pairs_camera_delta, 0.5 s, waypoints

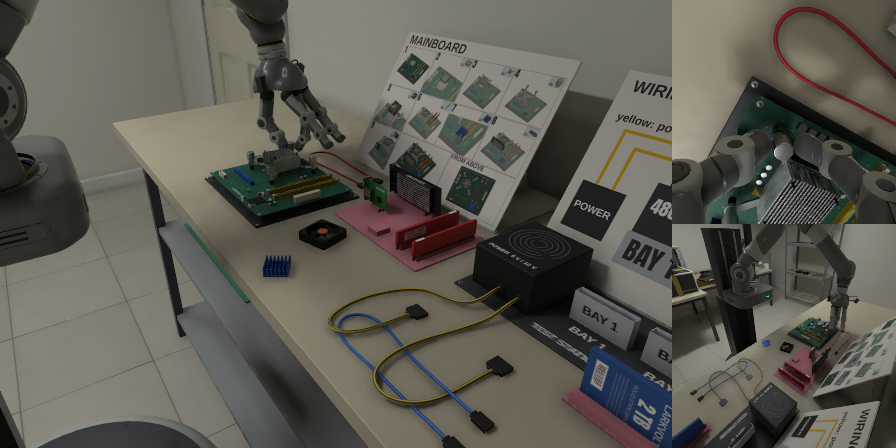R -98 -180 1131, 17 90 39, 85 6 -52, 18, tips 0 -23 175, 30 106 172, 0 18 178, -30 112 166. Camera 434, -2 -88 -47

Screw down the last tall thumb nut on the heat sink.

position x=-1 y=+1 z=-1 rotation rx=-1.6 ry=-52.3 rz=-28.3 grip=-6 thumb thumb_x=+0 thumb_y=+3 thumb_z=+0 index index_x=+0 index_y=+19 index_z=-15 middle middle_x=+0 middle_y=-3 middle_z=+0 ring ring_x=+0 ring_y=+12 ring_z=-9
